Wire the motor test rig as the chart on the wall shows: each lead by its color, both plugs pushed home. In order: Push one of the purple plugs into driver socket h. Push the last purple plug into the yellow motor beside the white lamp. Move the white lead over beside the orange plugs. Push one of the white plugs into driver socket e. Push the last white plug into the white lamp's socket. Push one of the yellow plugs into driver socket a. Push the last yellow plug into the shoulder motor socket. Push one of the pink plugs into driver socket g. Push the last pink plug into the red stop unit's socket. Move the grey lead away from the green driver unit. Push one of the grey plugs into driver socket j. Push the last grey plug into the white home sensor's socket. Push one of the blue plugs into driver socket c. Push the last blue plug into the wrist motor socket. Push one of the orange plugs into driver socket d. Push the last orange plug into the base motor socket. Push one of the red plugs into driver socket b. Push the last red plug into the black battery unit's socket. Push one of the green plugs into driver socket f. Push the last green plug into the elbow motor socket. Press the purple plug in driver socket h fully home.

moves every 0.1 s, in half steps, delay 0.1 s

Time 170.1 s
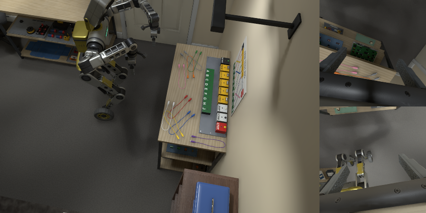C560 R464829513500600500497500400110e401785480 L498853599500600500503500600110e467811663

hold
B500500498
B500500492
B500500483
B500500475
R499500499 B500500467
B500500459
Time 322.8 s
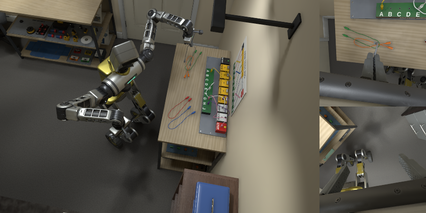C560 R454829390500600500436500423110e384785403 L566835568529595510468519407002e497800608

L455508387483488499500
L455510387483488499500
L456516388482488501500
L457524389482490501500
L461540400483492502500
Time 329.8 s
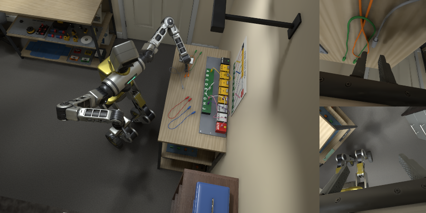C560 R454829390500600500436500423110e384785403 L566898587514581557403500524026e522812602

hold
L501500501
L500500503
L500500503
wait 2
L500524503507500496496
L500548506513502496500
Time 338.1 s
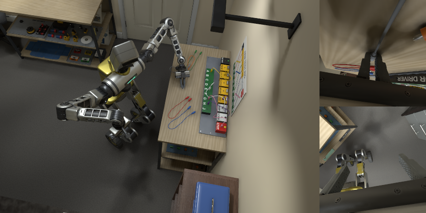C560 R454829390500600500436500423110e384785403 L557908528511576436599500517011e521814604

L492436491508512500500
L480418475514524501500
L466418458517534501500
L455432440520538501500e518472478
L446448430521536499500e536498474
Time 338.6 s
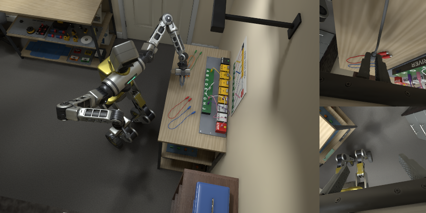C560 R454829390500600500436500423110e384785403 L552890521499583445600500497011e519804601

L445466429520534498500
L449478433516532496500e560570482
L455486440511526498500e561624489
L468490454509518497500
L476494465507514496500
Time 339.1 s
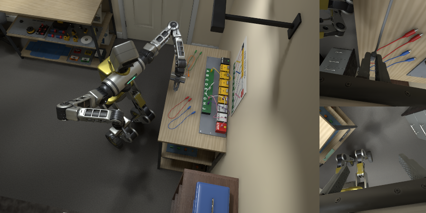C560 R454829390500600500436500423110e384785403 L538883504487591461595500469011e532817596

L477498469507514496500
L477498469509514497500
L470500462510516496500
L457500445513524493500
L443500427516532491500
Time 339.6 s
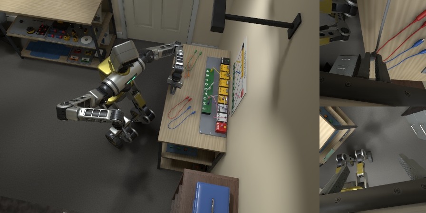C560 R454829390500600500436500423110e384785403 L532882495486594470590500456012e542853582

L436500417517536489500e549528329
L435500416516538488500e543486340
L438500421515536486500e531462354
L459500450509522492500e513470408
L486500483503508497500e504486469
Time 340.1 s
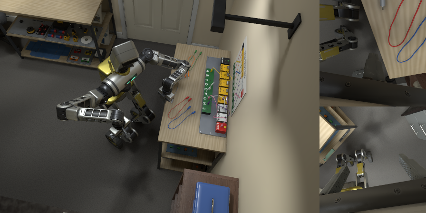C560 R454829390500600500436500423110e384785403 L516883473490599489571500430000e554858540

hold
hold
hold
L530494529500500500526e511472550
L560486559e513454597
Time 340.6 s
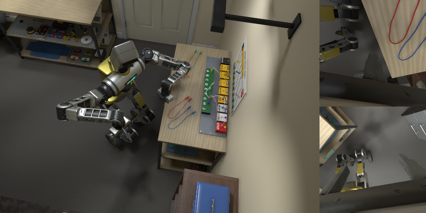C560 R454829390500600500436500423110e384785403 L516883473489599489570500429000e554857536

L580484584499500501500
L587488594
L590492599
L590492599499500501500
L590492599
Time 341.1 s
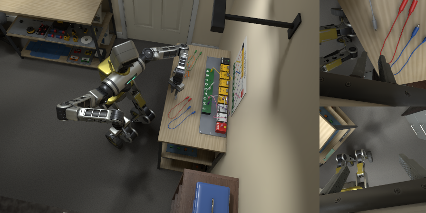C560 R454829390500600500436500423110e384785403 L535879494489599489571500429026e552845569

L590492599
L582494588500500500500
L570496572
L541498541
L515498513
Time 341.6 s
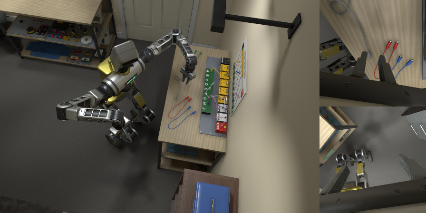C560 R454829390500600500436500423110e384785403 L558878520488598487571500429026e538831592

hold
hold
hold
hold
L489518488493490510500
L475534476484480515500
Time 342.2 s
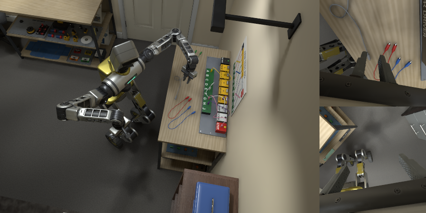C560 R454829390500600500436500423110e384785403 L559877520488599488571500429026e538831593

L469540469479476519500
L466536466477476519500
L464534465475474518500
L463534466475474515500
L466534466475474515500
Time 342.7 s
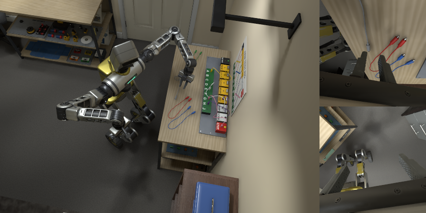C560 R454829390500600500436500423110e384785403 L552886513478593469582500443026e534828596

L466536466474476513500
L469538469473476512500
L473536474476478509500
L484522485486486505500
hold
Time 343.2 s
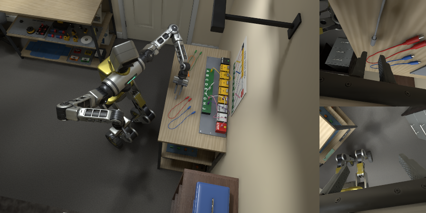C560 R454829390500600500436500423110e384785403 L543897503478578442594500465026e532825598

L500500500
hold
L501504499
L500524497
L499544496
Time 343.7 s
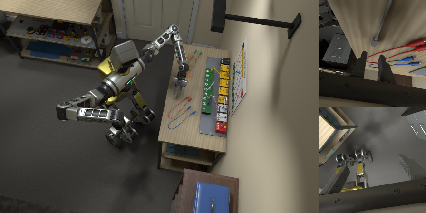C560 R454829390500600500436500423110e384785403 L542898503479577439595500467026e532825598

L500546497
L500538500
L500522500
hold
hold
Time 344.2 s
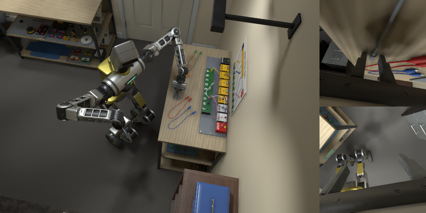C560 R454829390500600500436500423110e384785403 L542908502479577440595500467026e534830596

hold
L500500500500500500474
hold
hold
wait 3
L506468497506504497500
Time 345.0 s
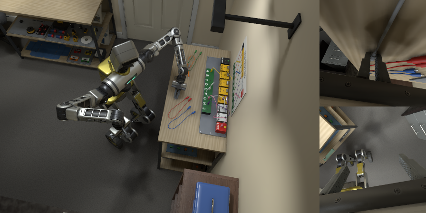C560 R454829390500600500436500423110e384785403 L542908502479577440595500467011e535830596

L513436491513510496500
L529422476524518491500
L548426461532524487500
L567438449536526480500
L573450440536528477500e577566377
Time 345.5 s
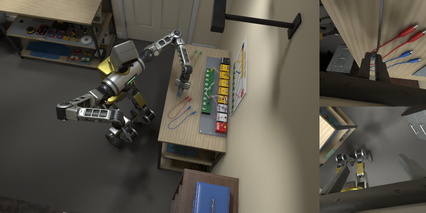C560 R454829390500600500436500423110e384785403 L546895499478585452591500458011e539836591

L572462430535528476500
L567468419535528476500
L556476410535528473500
L547480404532528470500
L540486400529530467500e514456350
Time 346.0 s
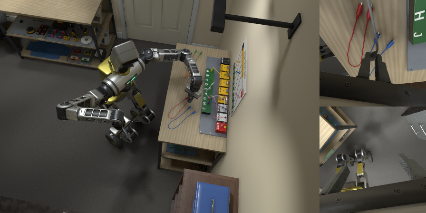C560 R454829390500600500436500423110e384785403 L566883479490599490576501435011e556846553

L535490397528530466500e499440358
L532492396527530464500e484440365
L532494396524528464500
L540494400521530464500
L550494415520530463500
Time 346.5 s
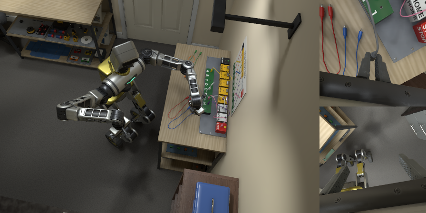C560 R454829390500600500436500423110e384785403 L575880452520597515557500418011e555833515

L562494478518530461500
L568496543517530460500
L565500584514530459500
L552508597513528461500
L542518601511526462500
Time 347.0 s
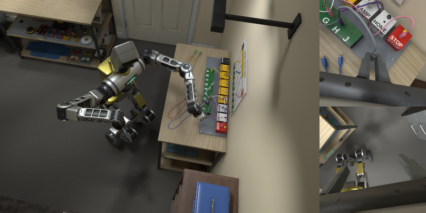C560 R454829390500600500436500423110e384785403 L591878452557580519533499406011e554830513

L536530598510524466500
L527542579506514480500
L516548556
L507532529
hold
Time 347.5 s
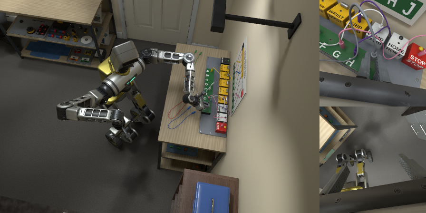C560 R454829390500600500436500423110e384785403 L599886474576563514517500402011e559833536

hold
hold
L503512492
L503522486
L502526490
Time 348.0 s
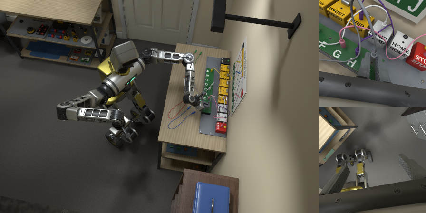C560 R454829390500600500436500423110e384785403 L600890474576563514518500402011e559834537

L500524497
L500522500
L500524500
L500526500
L500530500499502501500
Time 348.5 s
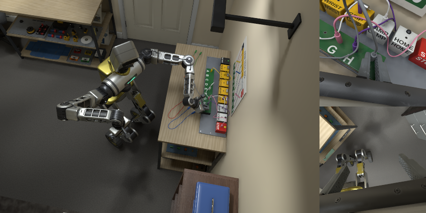C560 R454829390500600500436500423110e384785403 L600895474577563514518500402011e559838534

L500528500
hold
hold
L500506500
L500496500e501486501
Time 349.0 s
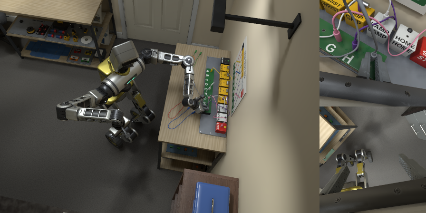C560 R453829390500600500436500423110e384785403 L600897474577562513517500402011e559839534

L499494499e501486501
Le500496500
hold
hold
L499494499500500500514
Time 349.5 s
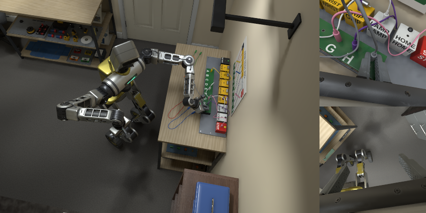C560 R454829390500600500436500423110e384785403 L600896474576564513517500401011e559837535

hold
hold
hold
L496498501
L472472496
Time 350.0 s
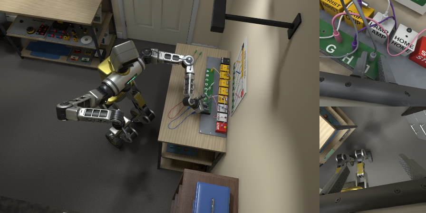C560 R454829390500600500436500423110e384785403 L600896473576564513517500401025e559837534

L447446492500502500500
L437440493498514513500
L440448503499528528500
L451462521500536535500
L459476538501538537500
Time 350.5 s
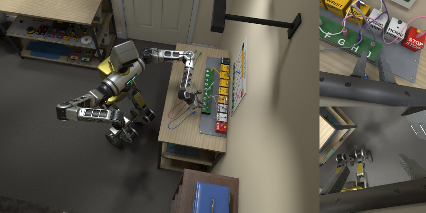C560 R454829390500600500436500423110e384785403 L586883473568573502503500400025e559831540

L466488548504538540500
L471494554507538540500
L480500557509540539500
L487502559511540536500
L494504561514538536500
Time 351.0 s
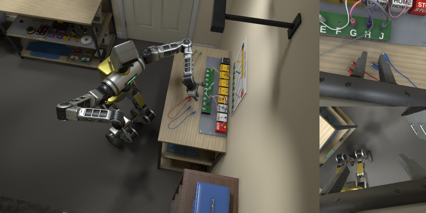C560 R454829390500600500436500423110e384785403 L579881485540591488471501404025e556828563

L498506559516538535500
L505510561520538533500
L509510563521540532500
L509512563523540531500
L511512561526540528500
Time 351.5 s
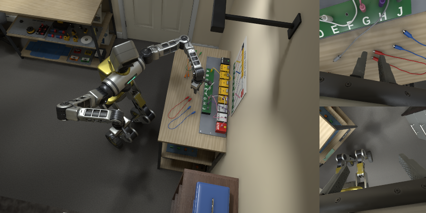C560 R454829390500600500436500423110e384785403 L579883503504600497437500423025e552828572

L509512560529540525500e508494479
L508510558532538522500
L509508560533538521500
L506510560533540518500
L504516557535540517500
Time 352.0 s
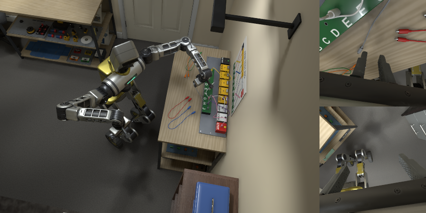C560 R454829390500600500436500423110e384785403 L581885519485595526413500450025e554828568

L504524551535538514500
L504540537532534511500
L502552523527528508500
L501536510517516503500
L501514504
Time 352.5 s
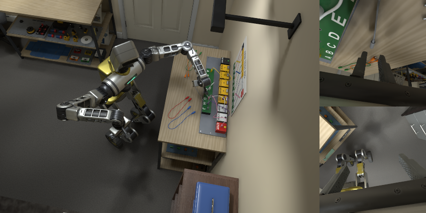C560 R454829390500600500436500423110e384785403 L581895529487582555402499478025e556831561

hold
L500500500
hold
hold
hold
L499500499
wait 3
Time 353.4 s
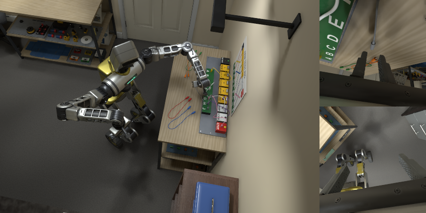C560 R454829390500600500436500423110e384785403 L581895529488582556402500479025e556831560

L496524528500496500500
L491548552500492500500
L493548542
L497534514
L500528500
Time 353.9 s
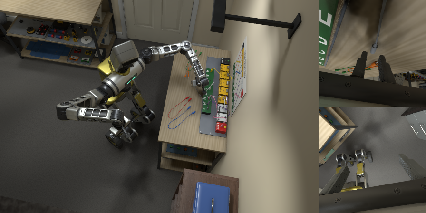C560 R454829390500600500436500423110e384785403 L580903536486582556403500476025e555833565

L500526500
L500516500
L500506500
hold
hold
L500500500500498500474
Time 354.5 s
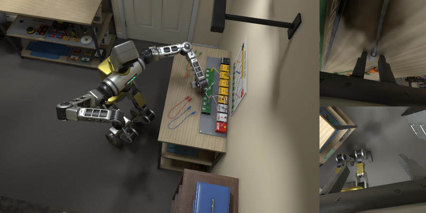C560 R454829390500600500436500423110e384785403 L580908536486582556403500476025e555835564

hold
L500500500500500500500
hold
hold
hold
L503464494492492497500
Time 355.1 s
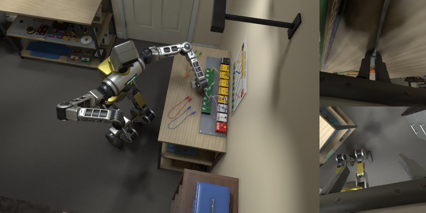C560 R454829390500600500436500423110e384785403 L580908536486582556403500475011e555835564

L505428487482482495500
L511416476472472490500
Re500500500 L517424465469468488500e489470529
L523432451467464485500
L529440443467464482500
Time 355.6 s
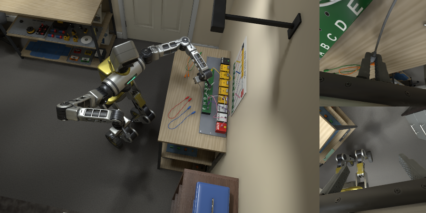C560 R454829390500600500436500423110e384785403 L583890530484593534411501455011e553830571

L535450435468464480500
L537458428468464478500
L537464425471464475500
L540468425471464472500
L542474422473464471500
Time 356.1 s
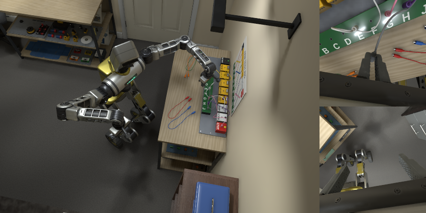C560 R454829390500600500436500423110e384785403 L591879514495600505428500430011e553826570

L543478419476464471500
L544482418479464468500
L544484418481464465500e513490461
L544486418483464464500
L544486418484464463500
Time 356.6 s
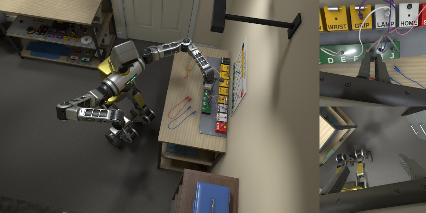C560 R454829390500600500436500423110e384785403 L604873491529595487459500409011e555825563

L544492421487464463500
L545494420490464463500
L545500420494464462500
L544506421496464460500
L542524428499464460500
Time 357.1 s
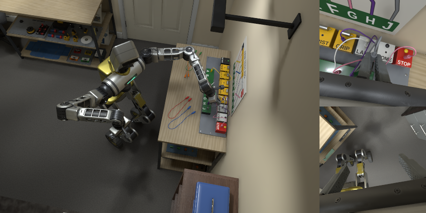C560 R454829390500600500436500423110e384785403 L616871469562578494491500400011e559825543

L538544438500464462500
L524562458503470468500
L513566479502480476500
L506546495502490487500
L503518500502496496500
